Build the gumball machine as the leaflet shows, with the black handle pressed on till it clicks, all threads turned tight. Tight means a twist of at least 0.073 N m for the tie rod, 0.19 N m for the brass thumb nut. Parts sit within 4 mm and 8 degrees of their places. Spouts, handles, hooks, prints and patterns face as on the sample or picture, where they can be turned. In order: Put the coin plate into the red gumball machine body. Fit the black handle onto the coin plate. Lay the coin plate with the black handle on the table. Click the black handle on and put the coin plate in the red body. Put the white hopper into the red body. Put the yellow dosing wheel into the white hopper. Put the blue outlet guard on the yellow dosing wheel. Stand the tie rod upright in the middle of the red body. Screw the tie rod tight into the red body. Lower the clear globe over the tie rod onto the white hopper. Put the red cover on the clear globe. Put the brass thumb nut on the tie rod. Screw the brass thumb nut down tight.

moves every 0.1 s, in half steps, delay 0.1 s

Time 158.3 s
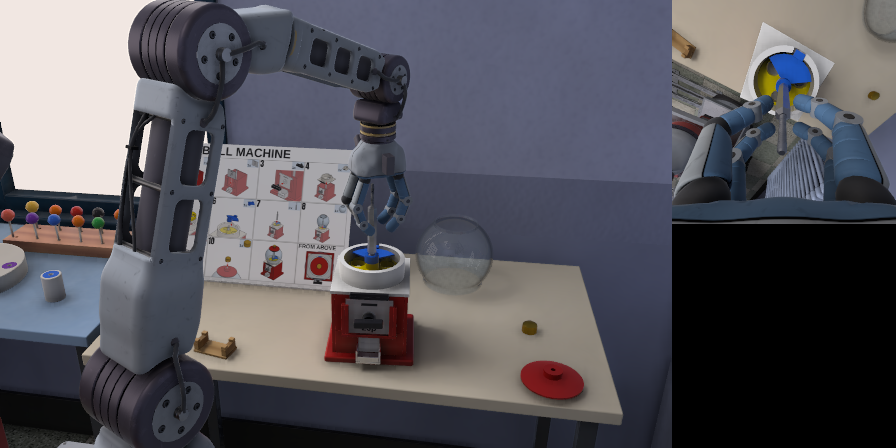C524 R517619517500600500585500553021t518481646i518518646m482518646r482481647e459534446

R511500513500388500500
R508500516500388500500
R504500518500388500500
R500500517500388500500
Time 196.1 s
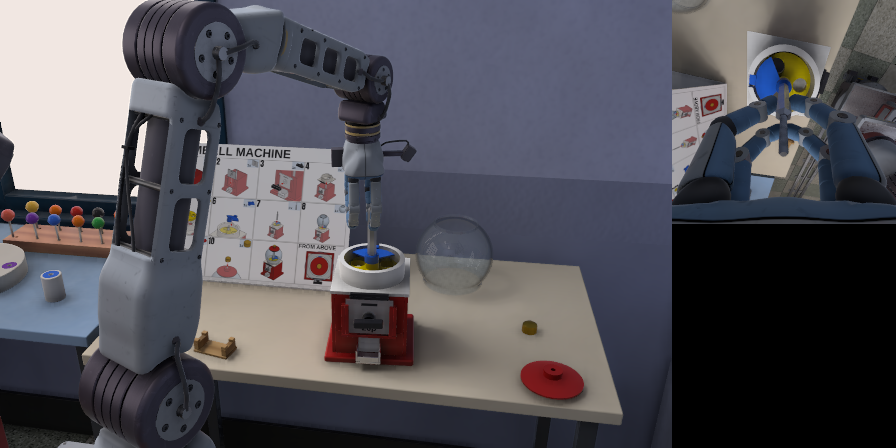C524 R510620520500600500507500400009t518487646i518512646m482506643r482494643e456533446

R501500502500506500500i499482492
R499500503500516500500t501512495i499484493m500491496r500509496
R500500504500528500500t501511496i499485494m500493497r500507497
R500500506500546500500t501510496i499486494m500494497r500506497
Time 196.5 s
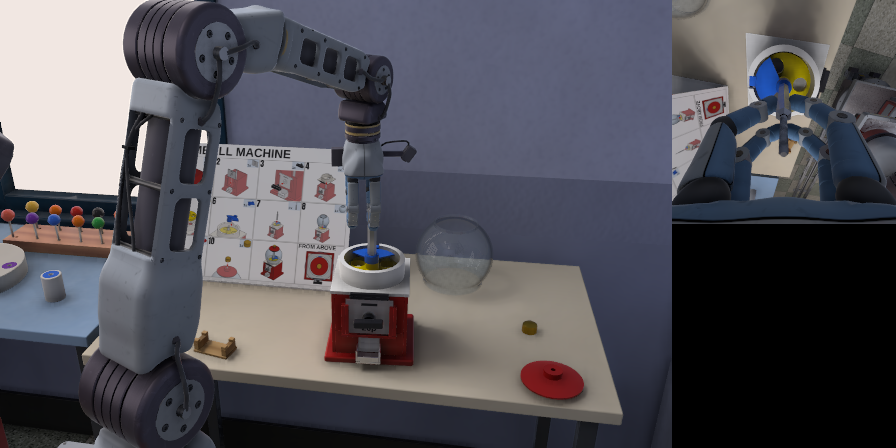C524 R510620520500600500501500400009t518488646i518512646m482506643r482494643e457533447

R502500510500558500500t500509496i499487495m500495498r500505498
R503500507500554500500t500508497i499489496m500496499r500503499
R502500506500540500500t501507497i499490496m500498499r500502499
R501500504500522500500i499491496m500498499
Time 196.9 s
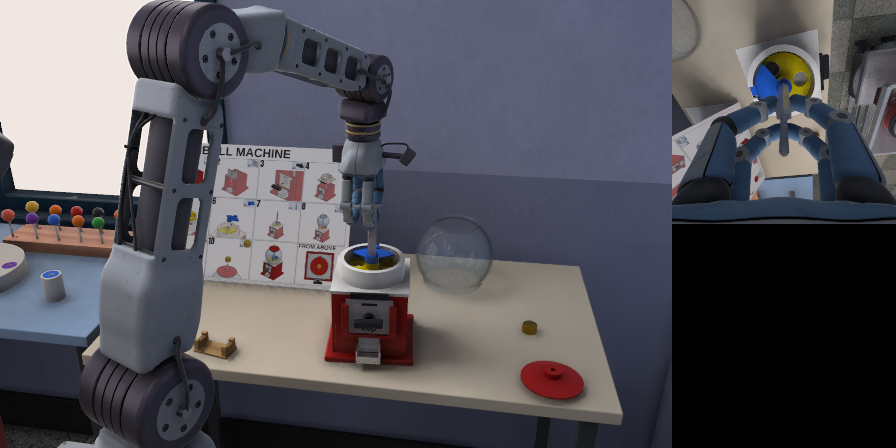C524 R510620522500600500464500407009t517487646i518512647m482506644r482494644e457534448

Rt501506498i499492497m500499500r500501500
R500500500500502500500t501505498i499493497r500501500
Ri498492497
Rt501504498i499494498m500499499
Rt500502500i500498500r500501500
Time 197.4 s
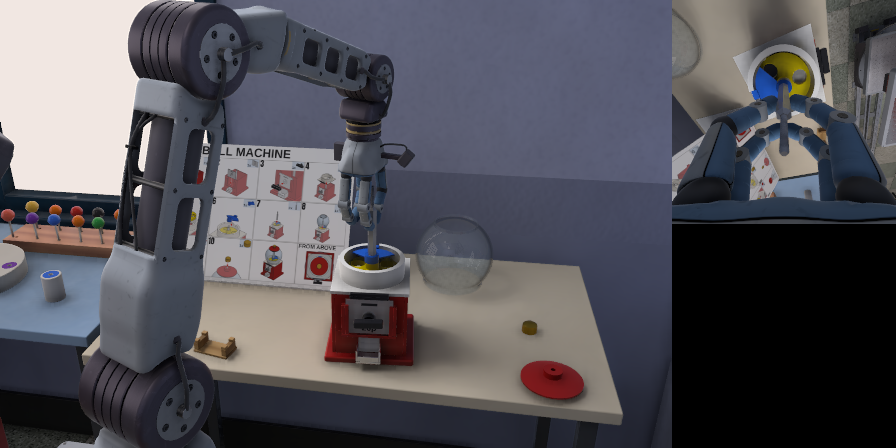C524 R510620522500600500458500409010t518487646i518513647m482507644r482493644e457534448

R500500500500498500500t499500500i500501500m500501500r500500499
R500500500500496500500t500499500r500499500
R500500500500496500500i500501500
Rt501499499m500502500r500498500
R499500498500494500500t500497500i500503500m500504500r500496500
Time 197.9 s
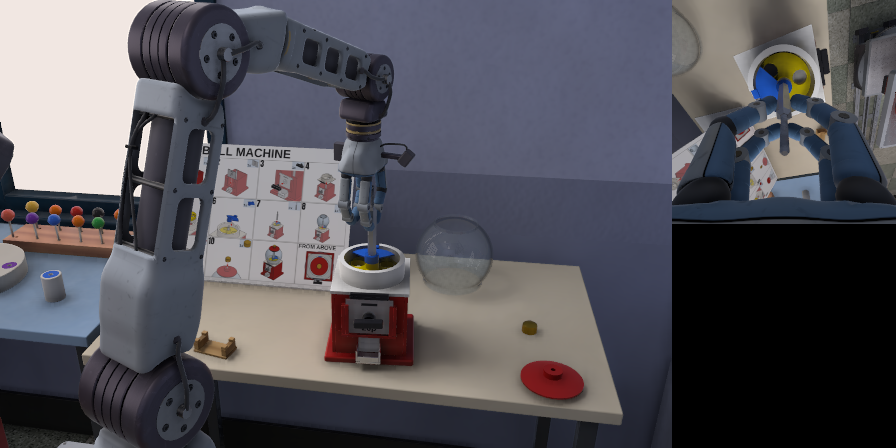C524 R510620522500600500460500408013t518486646i518515647m482508644r482492644e457534448

R499500496500476500500t500495500i500505499m500507501r500493501
R497500493500454500500m500508502r500492502
R498500488500426500500i500502500m500507502r500493502
R499500485500404500500
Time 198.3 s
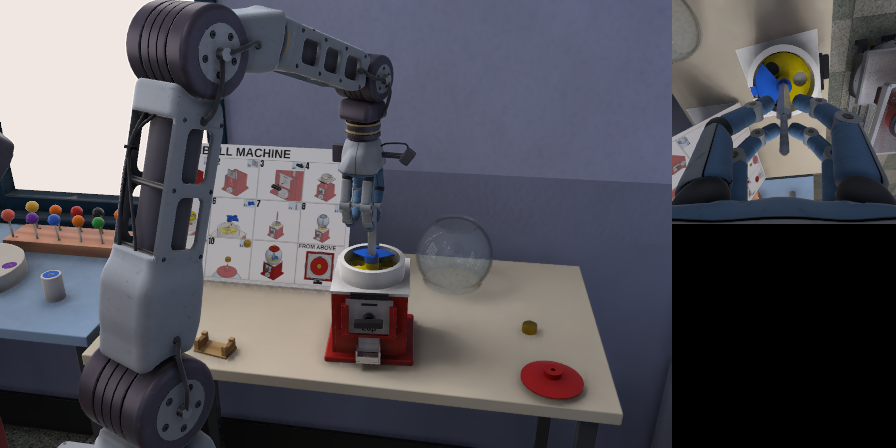C524 R510620521500600500481500402022t518481646i518519646m482515646r482485645e457533447

R503500484500394500500m500503501r500497501
R506500483500390500500
R509500484501390502500
R510500488501390502500
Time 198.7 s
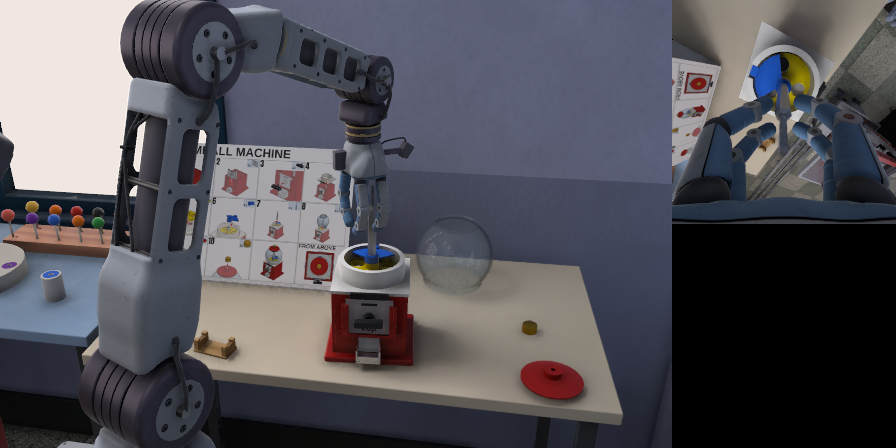C524 R511620518500600500544500410022t518481646i518519647m482518647r482482647e456533445

R512500491500390500500
R514500493500390500500
R517500494500390500500
R516500498500390500500
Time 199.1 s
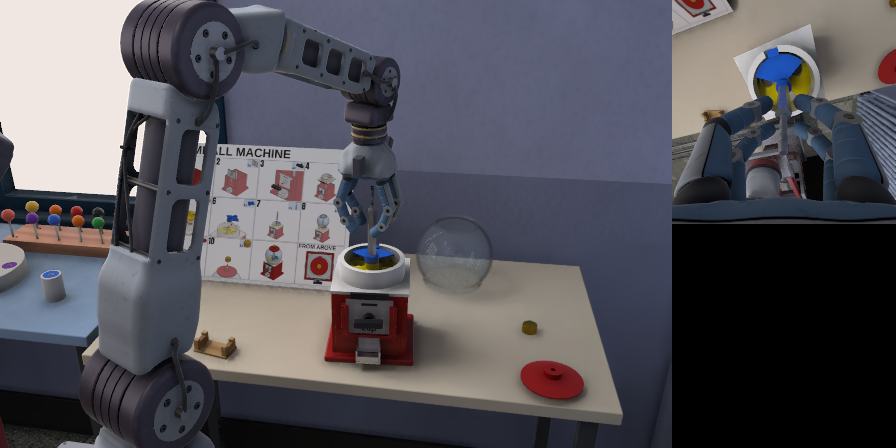C524 R514620516500600500597500476022t518481646i518519647m482518647r482481647e457533445

R516500503500390500500
R517500504500390500500
R515500507500390500500
R512500510500394500500
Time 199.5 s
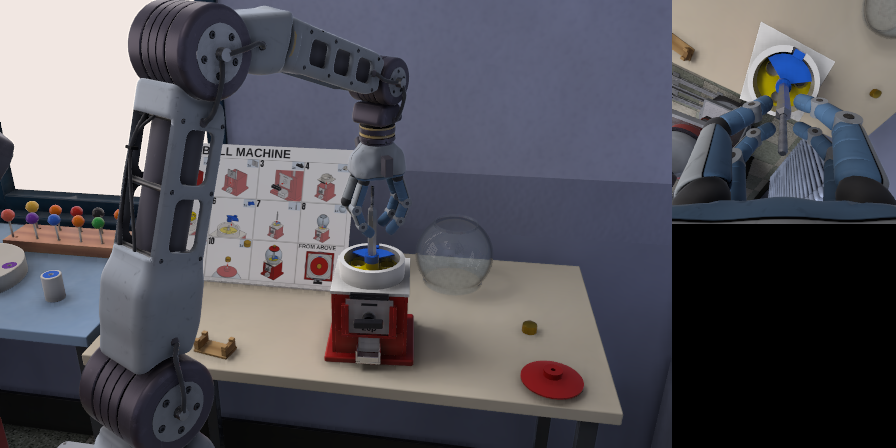C524 R517620516500600500586500550022t518481646i518519647m482519647r482481647e459533446

R511502511500412500500
R507500508500434500500
R501500504500464500500
hold
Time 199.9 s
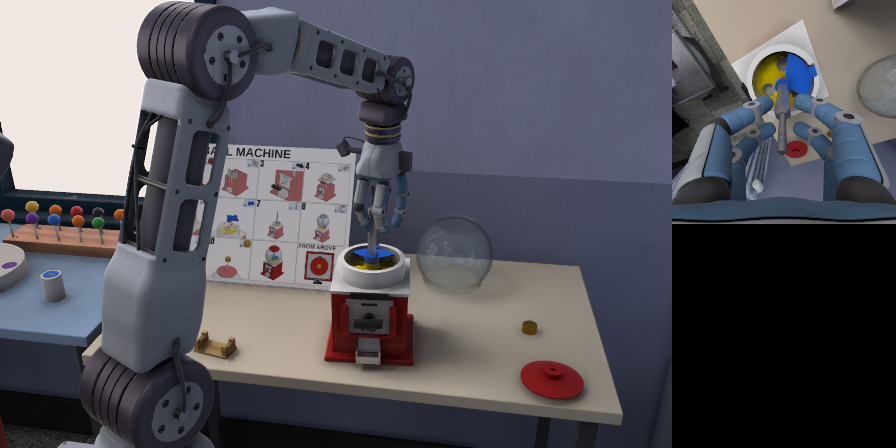C524 R519620518500600500549500587022t518481646i518519647m482519647r482481647e460534448

R500500500
hold
Rt501501500i500498500m500498500r500502500
Rt501504500i500495500m500496500r500504500
R500500500500502500500
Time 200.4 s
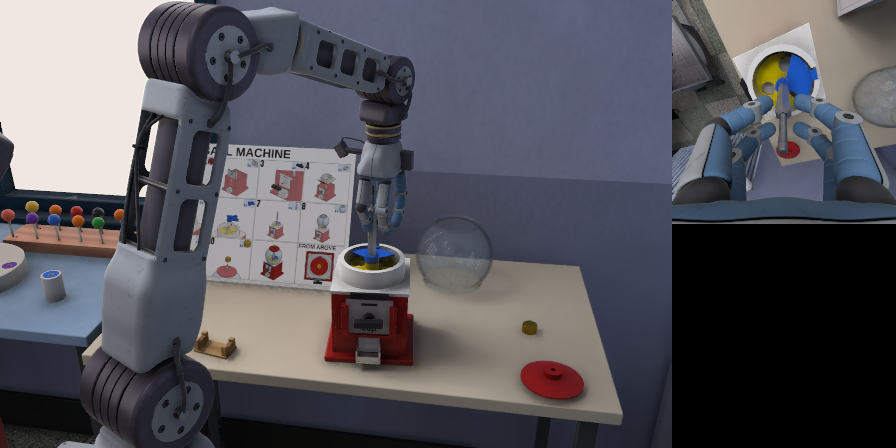C524 R519620518500600500544500590019t519482646i518517647m482517647r482483647e460534448

R500500500500504500500t499500500i500499499m500498499r500501499
Rt500508497i500488495m500487495r500513495
R499500498500504500500t500501500i500499500m500499500r500501500
R499500498500506500500t500504499i500494498m500494498r500505498
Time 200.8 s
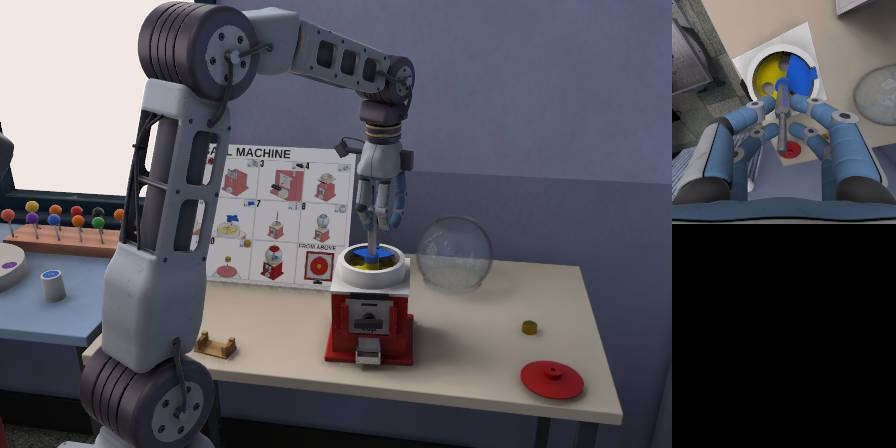C524 R519620518500600500546500589011t518486646i518513645m482509644r482491644e460534448

R497500497500522500500t500512495i500482492m500486493r500514494
R496500495500544500500t500519491i500471484m500475486r500525486
R493500492500570500500t500515493i500476488m500483491r500518491
R490500491500590500500t500513494i500479490m500486493r500513493
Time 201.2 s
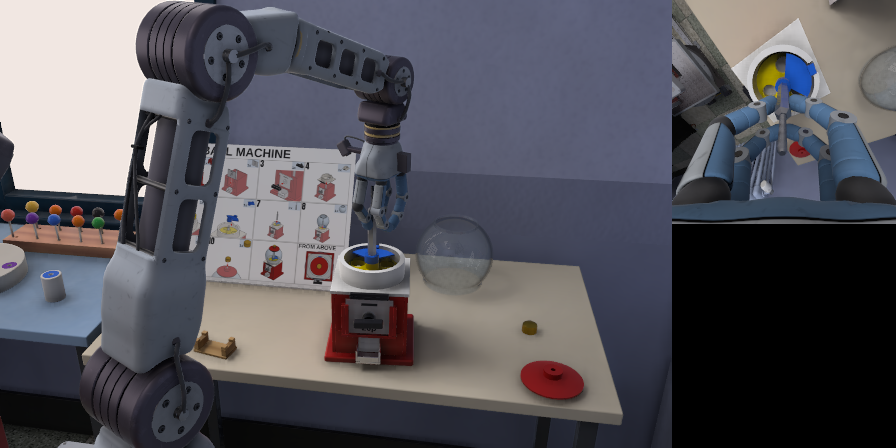C524 R518620517500600500569500572009t518487645i518512645m482505643r482495643e459534447

R486500490500602500500t501511496i500483493m500490496r500510496
R485500493500606500500t502510496i500485494m500493497r500507497
R482500498500606500500t502508497i500487495m500494498r500506498
R484500502500604500500t502506498i500491497m500497499r500503499
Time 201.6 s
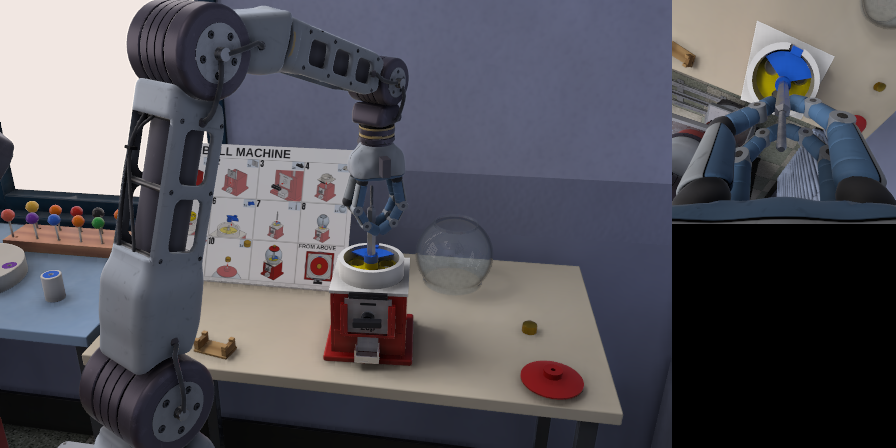C524 R515620516500600500600500508009t517487646i518511645m482506643r482494643e457533445

R484500504500604500500t501504499i499494498m500499500r500501500
R485500506500606500500t501503499i499496499m500501501r500499501
R487500511500606500500t501502499i499497499m500502501r500497501
R490502512500604500500i499500500m500503501r500497501
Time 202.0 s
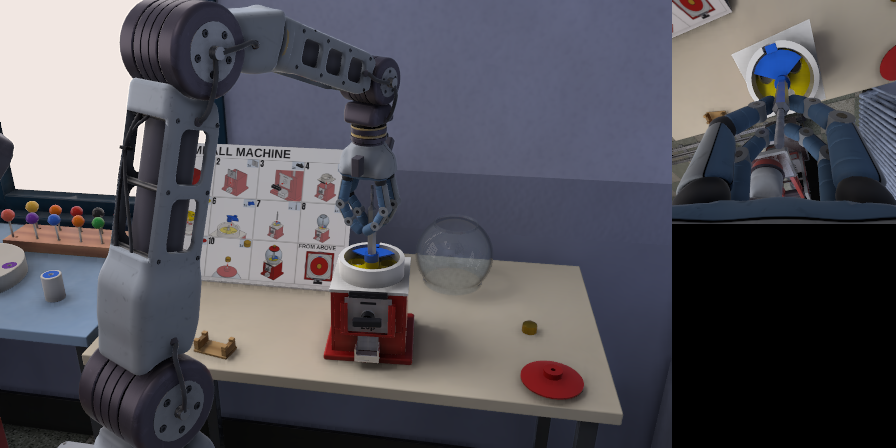C524 R512620516500600500585500447008t518486646i518511645m482507644r482493645e456533444

R492502514499604498500t501501500i499501500m500503501r500497501
R494500513499602498500t501500500m500503501r500497501
R497500514500586500500i500504501m500505501r500495501
R500502511500562500500t501501500i500503501r500496501
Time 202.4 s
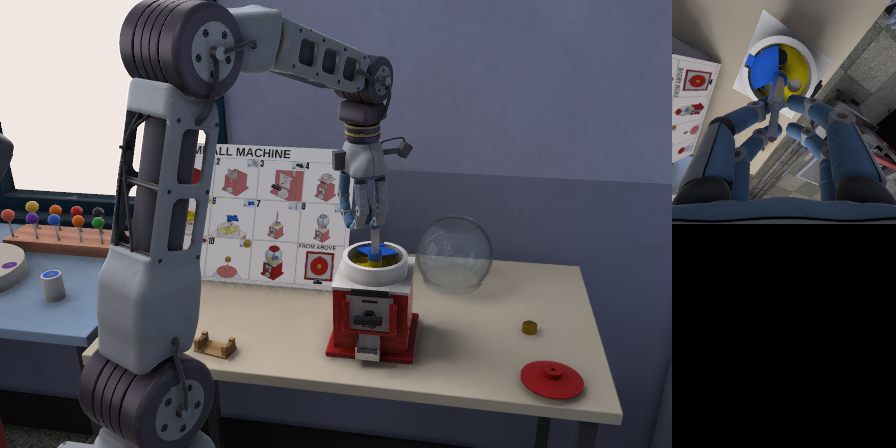C524 R510620519500600500530500405011t518484647i518511645m482510645r482489646e456533445

R502502506500534500500
Rt501503500m500502501
R504500499500504500500
hold
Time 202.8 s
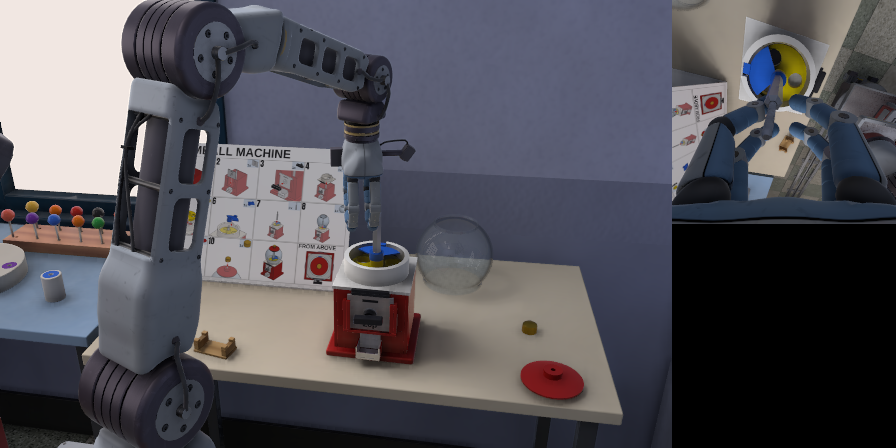C524 R510620520500600500509500400013t518484647i518514646m482514647r482486646e456533446

Rt501504499
Rt500503499i500499500m500498500r500501500
Rt500505498i500496499m500495498r500504499
R504502499500502500500t500511496i500488496m500487495r500512496
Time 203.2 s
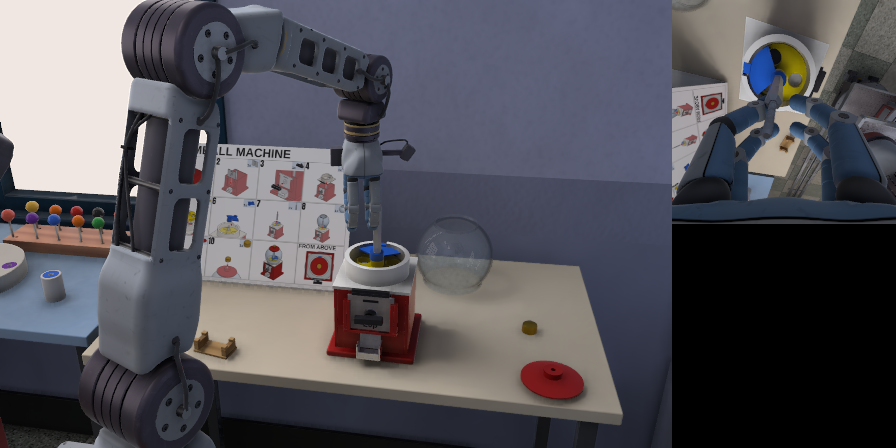C524 R510620520500600500508500400012t518485647i518513646m482513646r482487646e456533446

Rt500516493i500481491m500480491r500519491
R502502499500504500500t501517493i500481491m500482491r500519491
R502500499t501497502i500509504m500507503r500494503
R502500499500506500500t501496502m500508503r500493503
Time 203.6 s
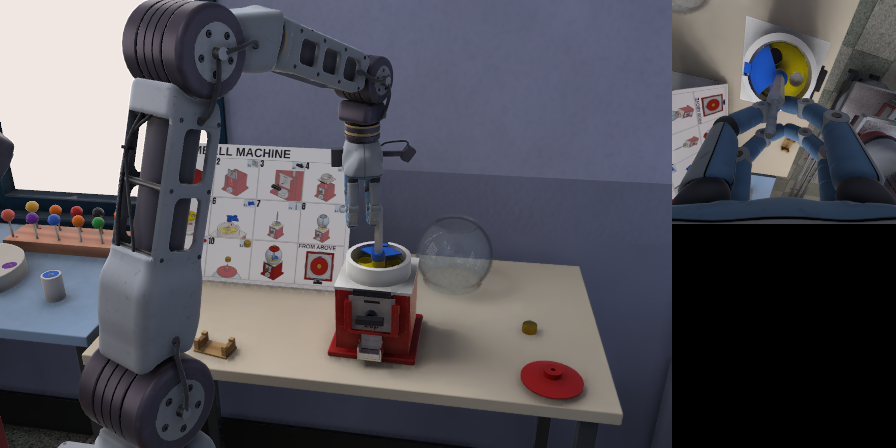C524 R510620520500600500506500400000t518491645i518503643m482506644r482494644e456533446

R503500501499516498500
R501500504499528498500t500497501
R503500507500546500500
R505502509500558500500
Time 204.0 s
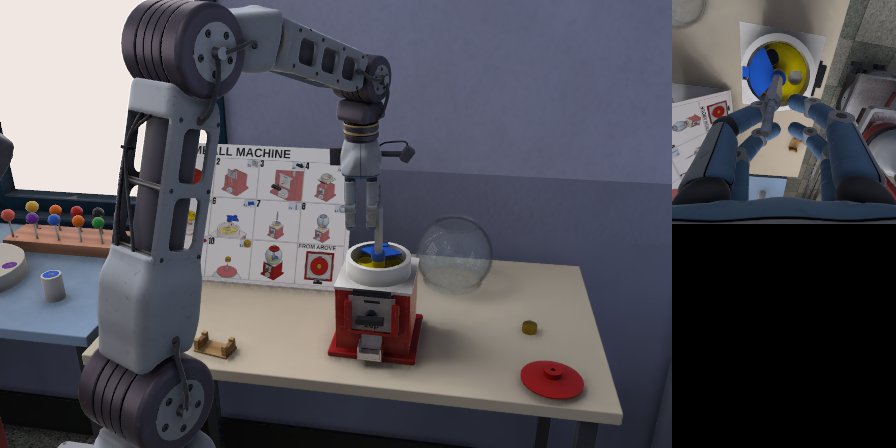C524 R510620521500600500492500400008t518488646i518512647m482512646r482488646e456533446

R507502508500554500500t501498500
R507502506500540500500
R505502502500522500500
Rt501498501
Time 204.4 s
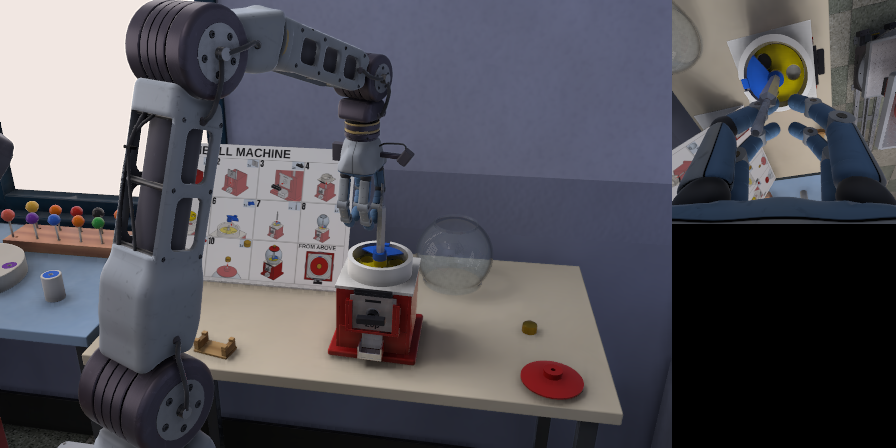C524 R510620522500600500459500409009t518488646i518513647m482513646r482487646e457533448

hold
hold
Rt501494501i500504500m500504500r500496500
R502504499498498501500t501491501i500506500m500506500r500494500
R502504499498496501500t501490501
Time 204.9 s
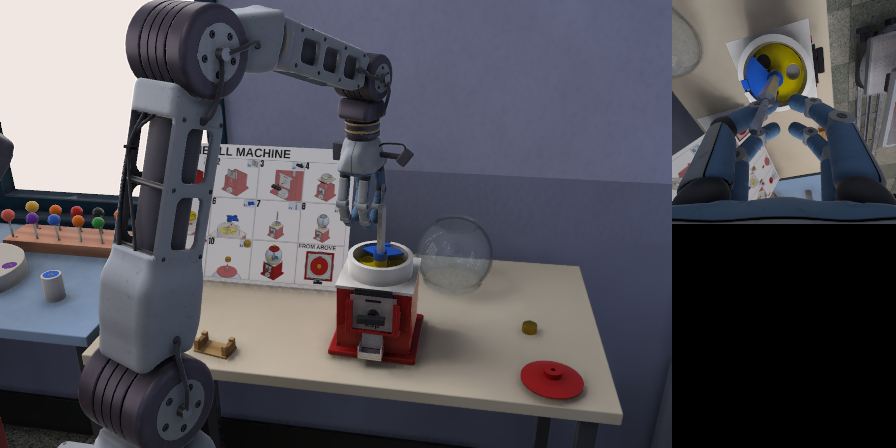C524 R510619522500600500458500409012t518486646i518514647m482514646r482486646e457533448

Rt501491501
R504500499500496500500t501493501i500502500
R502500499500492500500
R500500496500476500500t500499500
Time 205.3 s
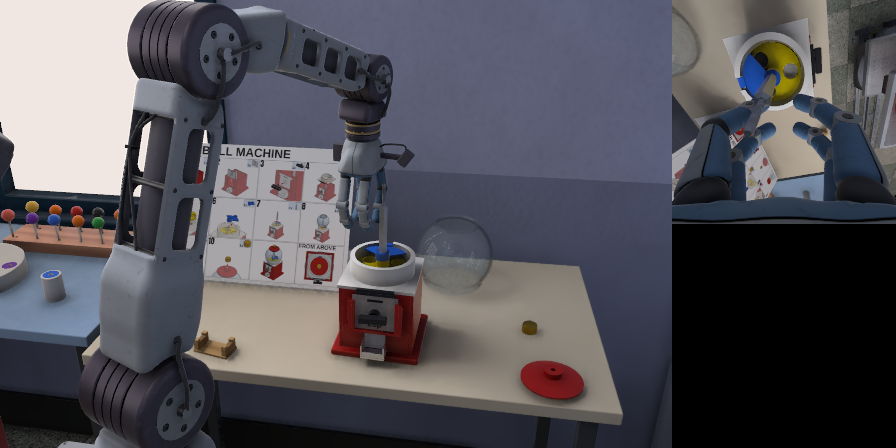C524 R510620522500600500460500408026t519476647i518519647m482518646r482481646e457534448

R497500493500454500500t500502499
R498498488501426502500t499505499
R499500485501404502500
R503502484500392500500
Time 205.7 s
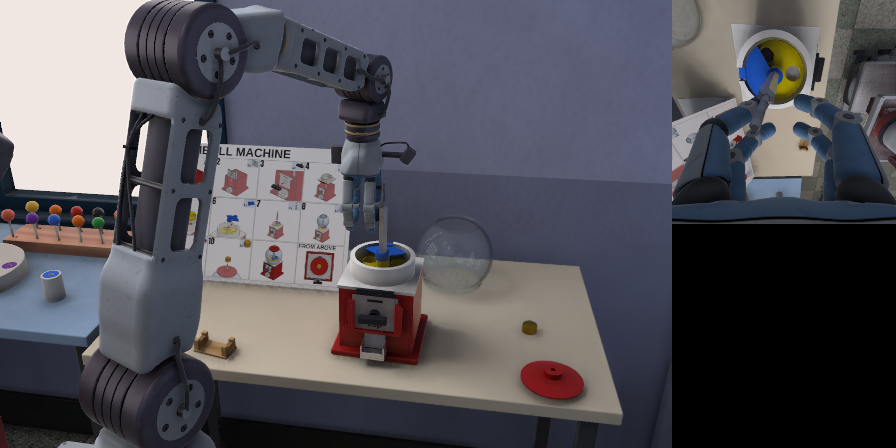C524 R510620521500600500498500400024t519479647i518519647m482519646r482481646e457533446

R504500483500390500500t500502500
R507500485500390500500
R510500488500390500500
R514500491500390500500
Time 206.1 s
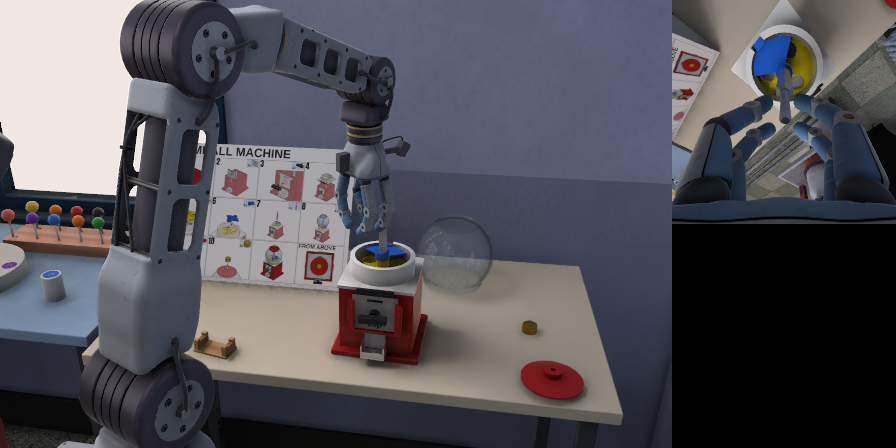C524 R511620517500600500568500427022t518481646i518519647m482519646r482481646e456533445

R516500492501390502500
R517500494501390502500
R516500498500390500500
R516500503500390500500
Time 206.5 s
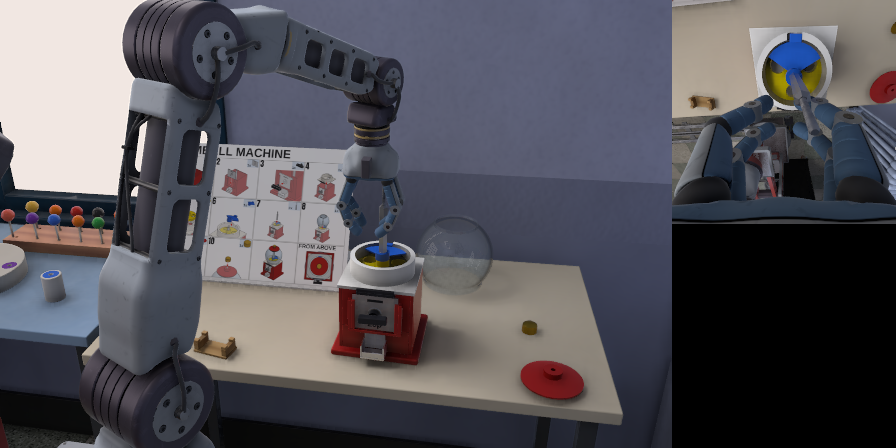C524 R514620516500600500600500495022t519481646i518520647m482519646r482481646e457533445

R515500507500390500500
R515500511500390500500i500498499
R511500513500394500500
R509500512500410500500
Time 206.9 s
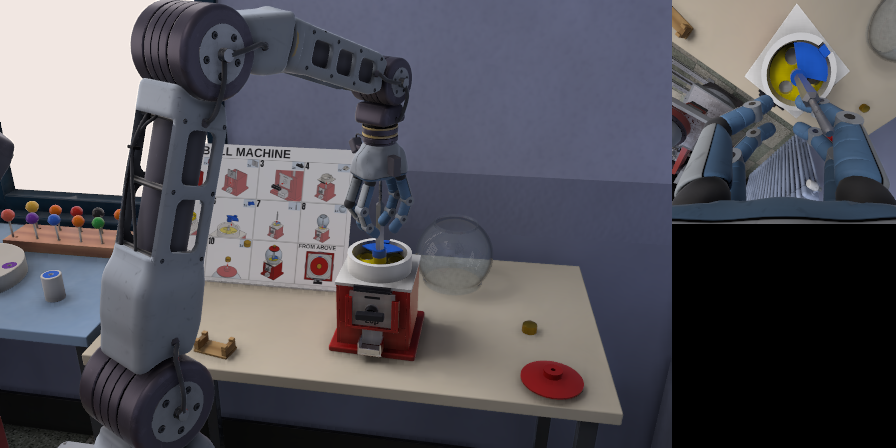C524 R518620517500600500576500566023t519481646i518520647m482519646r482481646e460534447

R503500509500434500500i500498499
R500500506500464500500i500497499
R499500503500486500500
hold
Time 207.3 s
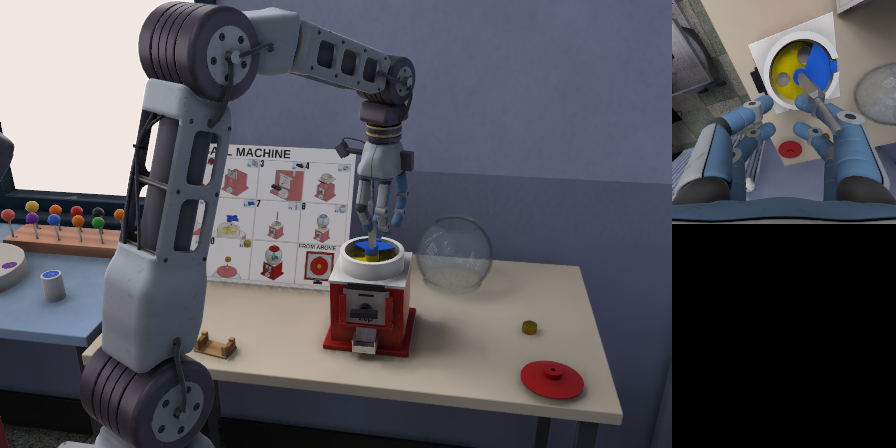C524 R519620518500600500545500590023t519481646i518520646m482519646r482481646e460534448

hold
Rt500501500m500499500r500501500
R496500501500502500500t500505500i500495500m500496500r500504500
R496500500500504500500
Rt500503500
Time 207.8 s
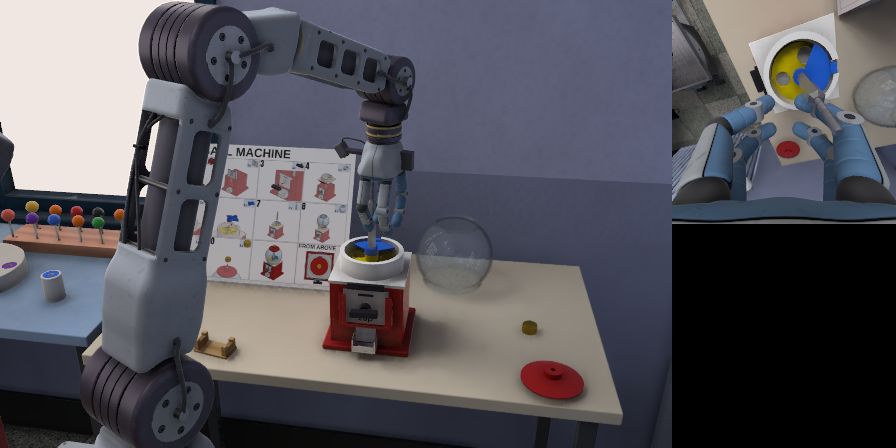C524 R519620519500600500545500589019t519484646i518519647m482517646r482483647e460534448

R497500499501504502500t500503499i500494498m500496499r500505499
R497500499501508502500t500510496i500483493m500486494r500515494
R497500497500524500500t500516493i500474488m500478489r500523489
R493500494500544500500t500497501i500499501m500503501r500497501
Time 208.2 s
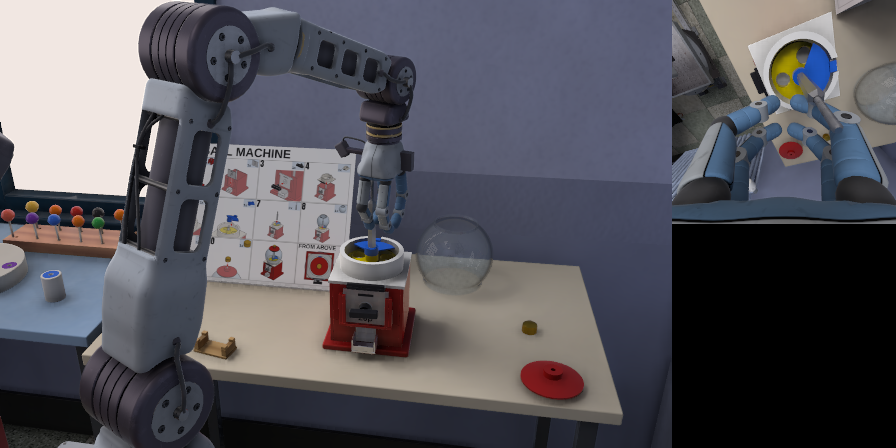C524 R519620518500600500552500586000t518494643i518508643m482506643r482495643e460534448

R490500491500570500500i500507505m500508504
R490500491500590500500i500508504
R486500492499602498500
R485500495500604500500i500501500r500498501
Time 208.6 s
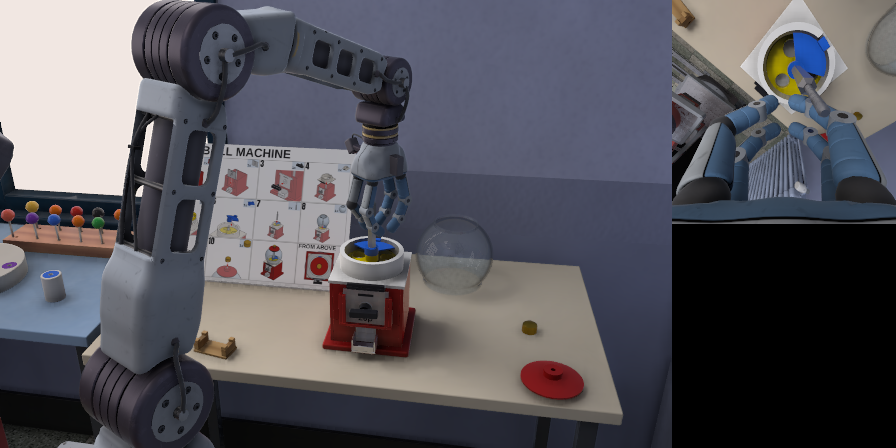C524 R517620516500600500590500543012t518486646i518514647m482514646r482487646e458533446

R484500497500604500500
R485500499500604500500
R484500502500604500500
R485500506500604500500
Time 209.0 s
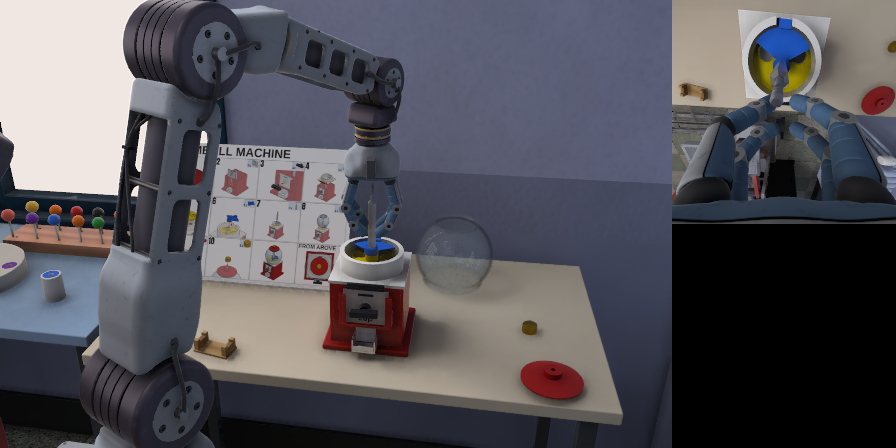C524 R514620516500600500598500481012t519486646i518514647m482514646r482486647e457533445

R486500509500604500500
R487500511500604500500
R490500512500604500500
R492500514500602500500
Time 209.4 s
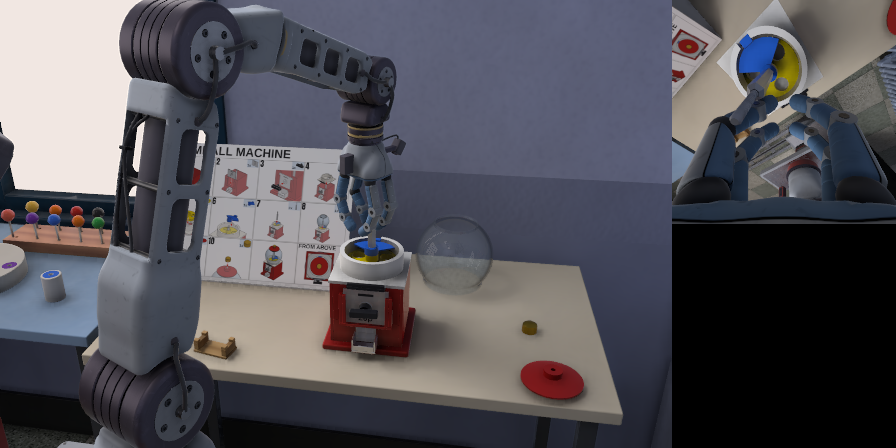C524 R511620518500600500553500415012t519486646i518514647m482514646r482486647e456533445

R496500512500584500500
R499500509500562500500
R501500504500534500500
R503500501500514500500
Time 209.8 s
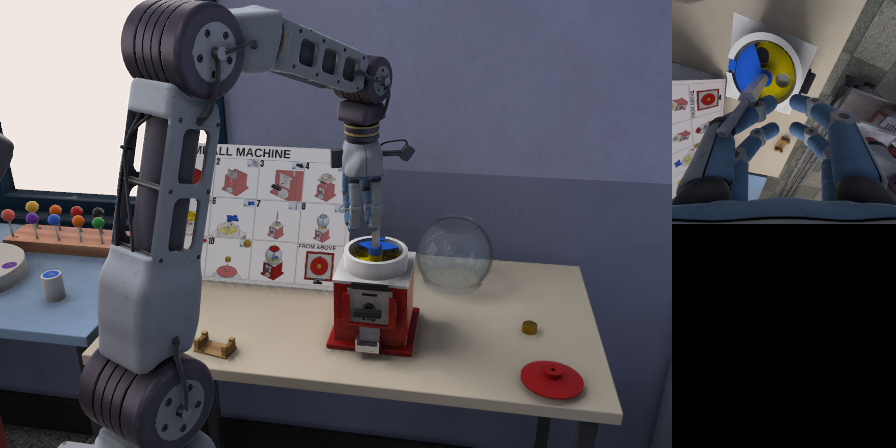C524 R510620520500600500511500401013t518485646i518514647m482514646r482486647e456533446

hold
hold
R503500501500502500500t500501500i500498500m500499500r500501500
Rt500503500i500496499m500496499r500504499
R504500500500504500500t500510496i500485494m500485494r500515494
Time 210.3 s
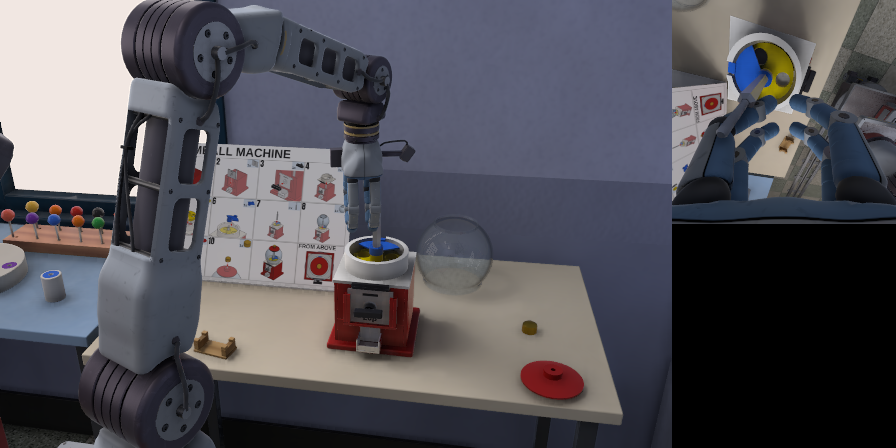C524 R510620520500600500508500400013t518485646i518514647m482514647r482486647e456533446

R504500499t500518492i500474487m500474487r500526487
R504500499500504500500t500500501i500503501m500503501r500497501
R502500499500506500500t501496503m500507503r500493503
R503500501500516500500t501495503i500510504m500507503r500493503
